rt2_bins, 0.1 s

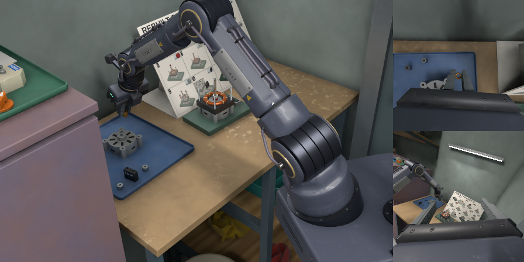R 348 -120 489, 55 83 -7, 78 -48 39, 110. L 584 524 77, 39 19 -90, 45 -90 0, 15. Base. Camera -668 588 857, 80 -18 -58, -25 -97 -5

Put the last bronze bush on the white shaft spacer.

0 128 128 128 128 128 128 0 127 110 135 128 128 121 235 128 128 128
